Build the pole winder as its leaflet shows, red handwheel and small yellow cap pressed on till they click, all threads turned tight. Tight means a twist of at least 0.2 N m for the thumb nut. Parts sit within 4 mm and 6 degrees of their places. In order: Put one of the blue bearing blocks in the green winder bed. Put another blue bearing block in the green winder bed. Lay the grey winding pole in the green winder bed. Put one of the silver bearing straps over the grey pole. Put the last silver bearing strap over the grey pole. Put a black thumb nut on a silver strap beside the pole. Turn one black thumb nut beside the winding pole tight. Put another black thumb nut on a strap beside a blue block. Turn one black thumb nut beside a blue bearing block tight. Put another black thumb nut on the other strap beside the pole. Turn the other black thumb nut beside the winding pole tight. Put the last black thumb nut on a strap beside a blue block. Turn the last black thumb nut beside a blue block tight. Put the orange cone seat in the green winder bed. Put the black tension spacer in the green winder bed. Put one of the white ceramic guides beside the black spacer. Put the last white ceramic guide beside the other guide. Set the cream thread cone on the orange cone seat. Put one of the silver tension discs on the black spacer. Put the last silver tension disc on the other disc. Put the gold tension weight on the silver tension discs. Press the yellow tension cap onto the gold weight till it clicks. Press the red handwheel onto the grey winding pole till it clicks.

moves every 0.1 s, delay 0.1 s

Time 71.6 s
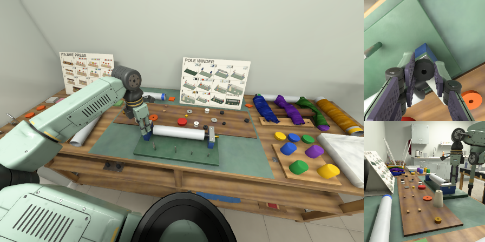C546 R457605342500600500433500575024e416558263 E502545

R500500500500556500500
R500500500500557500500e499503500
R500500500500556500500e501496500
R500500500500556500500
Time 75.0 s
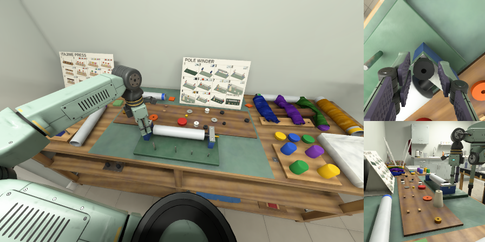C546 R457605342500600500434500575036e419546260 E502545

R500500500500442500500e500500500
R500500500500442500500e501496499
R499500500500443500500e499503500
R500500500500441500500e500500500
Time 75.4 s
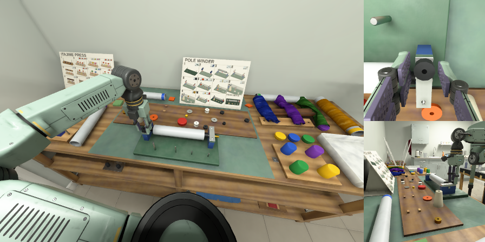C546 R457605342500600500401500513036e419546260 E502545

R500500500500442500500e499502500
R500500500500442500500e500500500
R500500500500442500500e500498499
R500500500500442500500e500500500
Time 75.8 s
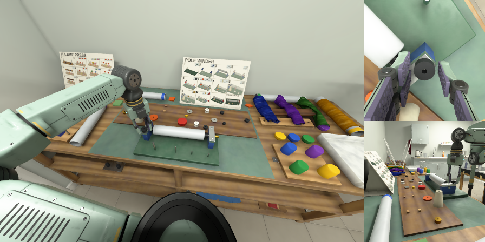C546 R457605342500600500431500428036e418547260 E502545

R500500499500445500464
R500501500500462500500e501496498
R500500500500480500500
hold
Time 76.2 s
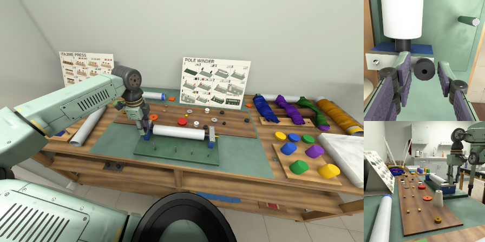C546 R457605342500600500492500400035e419545259 E502545

hold
R500500501500500500500
hold
hold
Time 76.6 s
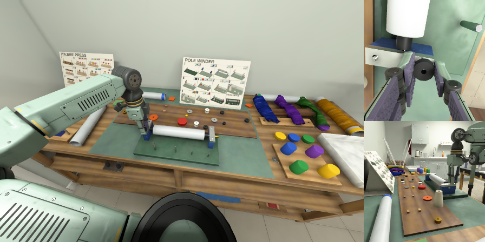C546 R457605341500600500504500400025e419545260 E502545

hold
R500500501501523500500
R500500501501546500500
R500500501500556500500
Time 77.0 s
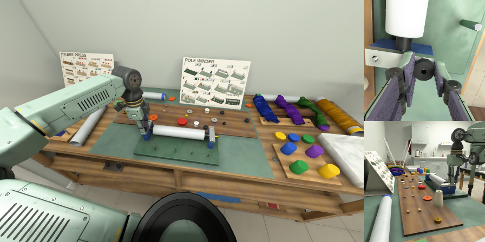C546 R457605341500600500493500400024e419546260 E502545

R500500501500557500500
R500500501500557500500
R501500501500557500500
R501500501500556500500
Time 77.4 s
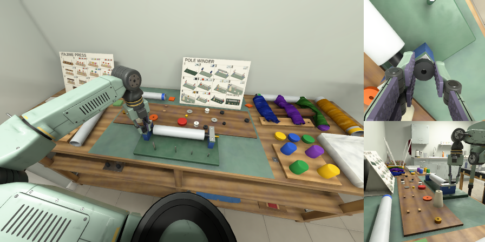C546 R457605342500600500429500429024e417553261 E502545

R501500501500557500500
R501500500500557500500e499505501
R501500500500555500500e500500500
R501500500500557500500
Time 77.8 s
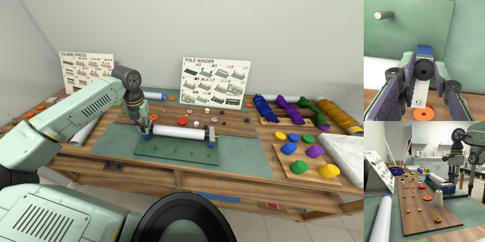C546 R457605342500600500400500502024e416558262 E502545

R501500500500558500500e500498499
R500500500500558500500
R500500500500556500500e499504500
R500500500500557501500e500497498
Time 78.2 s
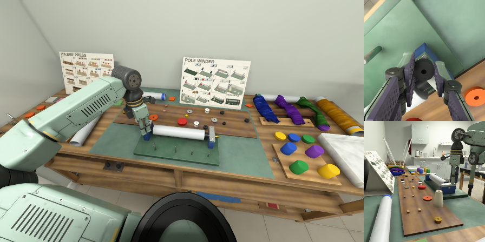C546 R457605342500600500440500580024e416558263 E502545

R500500500500557501500e501495499
R500500500500556500500
R500500500500557500500e500498499
R500500500500557500500
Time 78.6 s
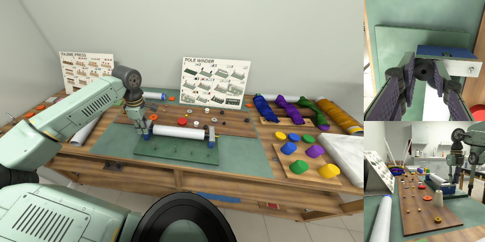C546 R457605342500600500517500599024e416559263 E502545

R500500500501556501500e499503499
R499500500501557500500e501497499
R499500500500557500500e501495499
R499500500500556500500
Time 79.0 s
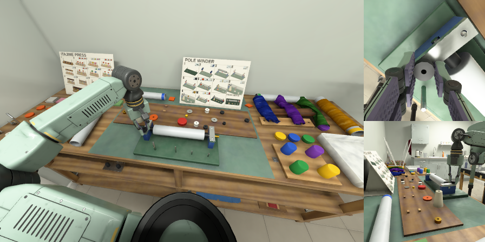C546 R457605342500600500584500555024e416558263 E502545

R499499500500553500500
R499499501500543500500
R499499501501530500512
R499499501501516500500
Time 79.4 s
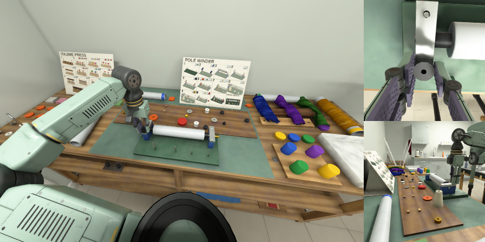C546 R457605341500600500599500484024e415562263 E502545

R500499501500507500500
R500500500
hold
hold
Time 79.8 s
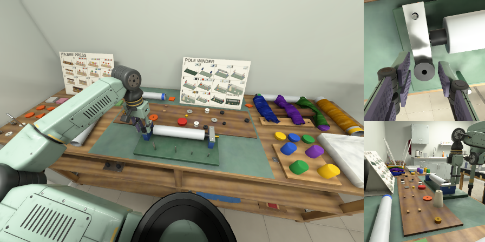C546 R457605342500600500595500469036e415563264 E502545

hold
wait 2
R500500500500477500500
R501500500500454500500
R500500500500443500500
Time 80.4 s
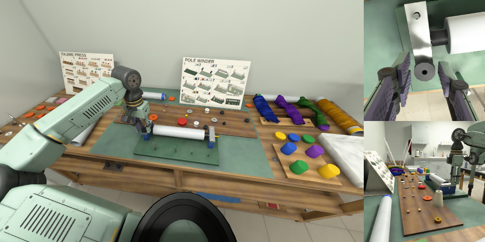C546 R457605342500600500598500480036e415562263 E502545

R500499500500442500500
R500499500500442500500
R500500500500442500500e504480495
R500500500500442500500
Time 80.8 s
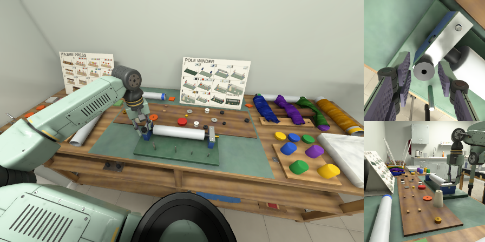C546 R457605342500600500581500558036e416556262 E502545

R500500500500443500500
R500500501501442500500
R500500500501443500500
R500499500500442499500e501496498
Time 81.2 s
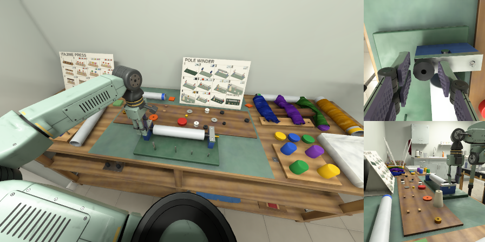C546 R457605342500600500512500599036e418548260 E502545

R500499500500442499500e499502500
R500501501500442500500e497507500
R500500500500442500500
R500500500500442500500e499503500
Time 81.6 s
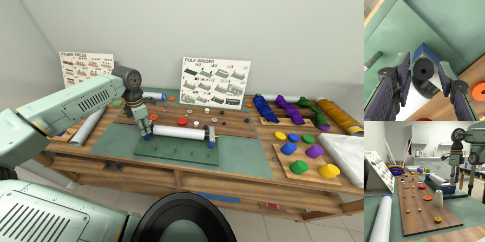C546 R457605342500600500434500575036e419547260 E502545

R499499500500442500500e500500500
R500501500500442500500e499503500
R500500500500442500500e500499499
R500500500500442500500
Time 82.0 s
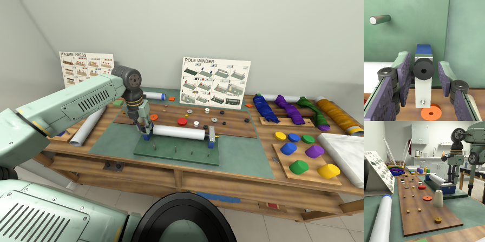C546 R457605342500600500400500502036e419547260 E502545

R500500500500443500500e500499499
R500500499500441500500e499501499
R500500500500442499500e497508500
R499500500500443500500e500500500
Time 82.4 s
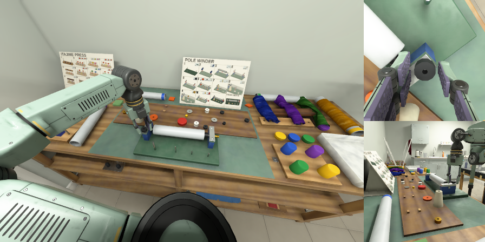C545 R457605342500600500424500435036e419546260 E502545

R500500500500442500500e499502500
R501500500500443500500e500500500
R501500500500446500464
R500501500500461500500
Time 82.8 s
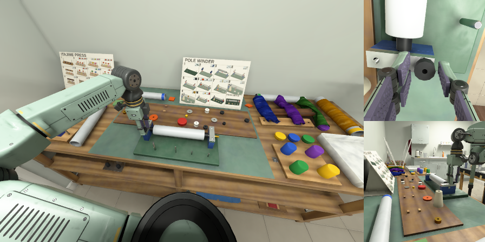C546 R457605342500600500507500400036e418547260 E502545

R499500499500479500500
R500500500500493500500
R499500501
hold
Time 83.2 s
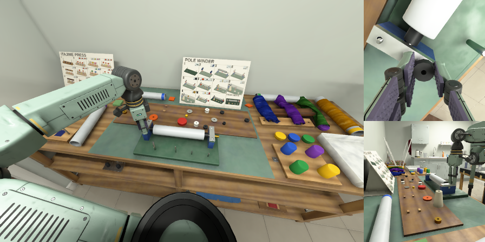C546 R457605341500600500544500410025e420543259 E502545

hold
hold
hold
R499500501501522500500
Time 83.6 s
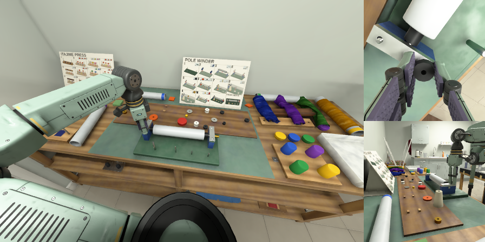C546 R457605341500600500544500410024e420543259 E502545

R499500501501545500500e493519502
R499500501500556500500
R499500501500556500500
R500500501500557500500
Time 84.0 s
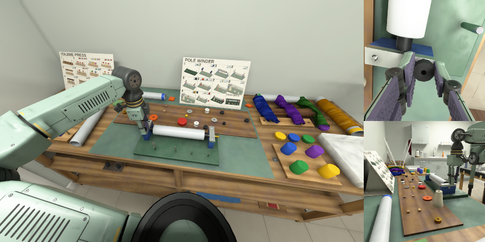C546 R457605341500600500496500400024e418549260 E502545

R500500501500556500500
R500500501500557500500
R500500501500557500500
R500500501500557500500
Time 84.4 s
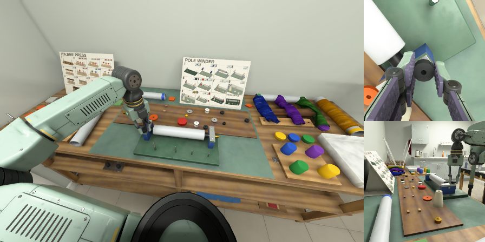C546 R457605341500600500425500434024e416556262 E502545

R500499501500556500500e500501501
R501499501500556500500
R501499501500557500500e499503500
R501499501500555500500e500496498
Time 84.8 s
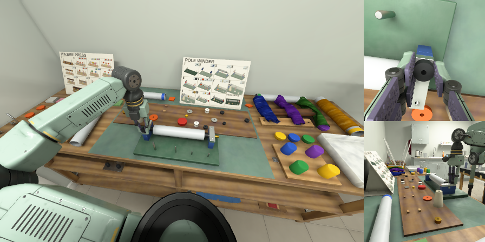C546 R457605342500600500400500499024e416559263 E502545

R501499501500557500500
R501499501500556500500e500502502
R501499500500556500500e501496500
R501499500500555500500
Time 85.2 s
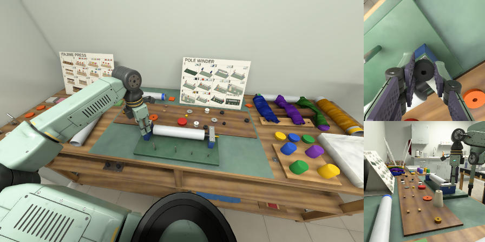C546 R457605342500600500431500572024e416559263 E502545

R501499500500556500500e499502499
R501499500500556500500e500497498
R501499500500555500500
R500499500500556500500e499506501
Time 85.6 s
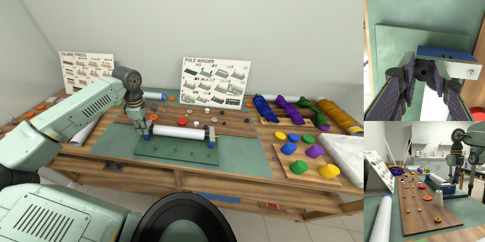C546 R457605342500600500503500600024e416558263 E502545

R500499500500557500500e500498499
R500499500500556500500e500496498
R500499500500558500500
R500499500500557500500e499502499
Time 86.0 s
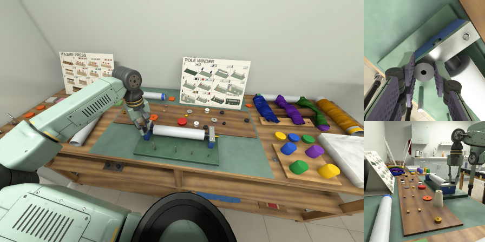C546 R457605342500600500574500568024e416558263 E502545

R499499500501554500500e501495498
R499499501501534501500
R500499501501515501500
hold
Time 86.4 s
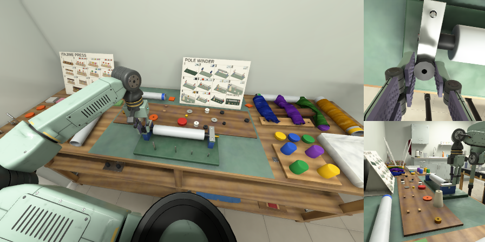C545 R457605341500600500600500500024e416558262 E502545

hold
R500499502501502500512
hold
hold
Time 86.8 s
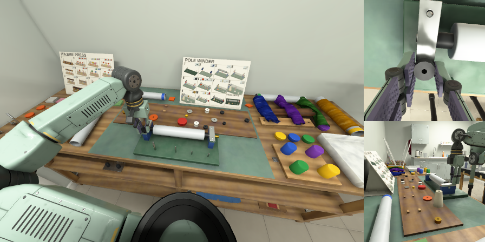C546 R457605341500600500600500494026e416559262 E502545

hold
R500498500
R501489499
R504480500500496500508
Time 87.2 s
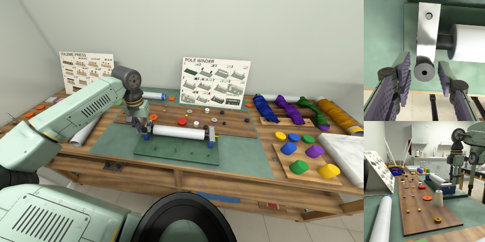C546 R457605342500600501600500493036e416558262 E502545

R516480505500481500500
R530488508499464500500
R540496511499453500500
R544500512500448500500e517471524
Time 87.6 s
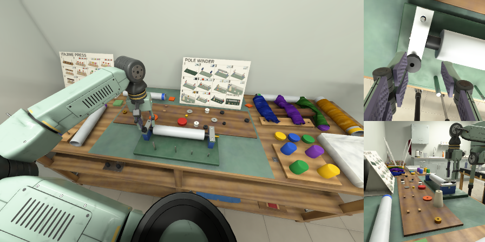C546 R463598343500600500598500518044e418552266 E502545

R545501512500446499500e519474525
R545500512501446499500e517488530
R545500513501446499500e515504536
R544501512500447499500e515510538
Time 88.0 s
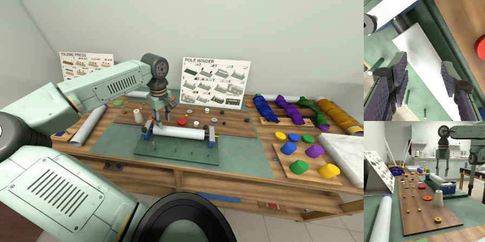C545 R479598348500600500565500576044e426542278 E502545

R545501512500446499500e519504536
R544501512500447500500e522500534
R545501512500446500500e525498533
R545501513501446500500e526504534
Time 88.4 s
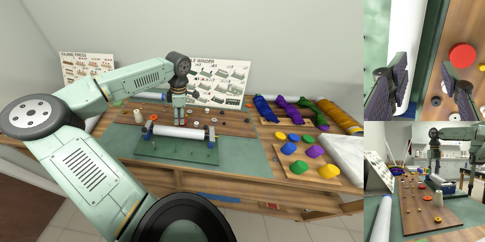C546 R498598353500600500495500600044e434544293 E502545

R544501512501447500500e528500530
R544502512501446499500e528504530
R541505511501446499500e528501526
R536510510500447499500e525505523
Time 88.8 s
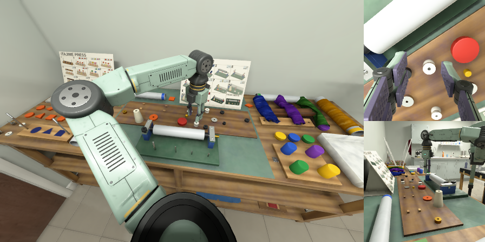C546 R519599359499600500420500560044e446545307 E502545

R529516508500446500500e521508519
R525521507500446500500e517507515
R517527505501448500500
R512529503501452499500
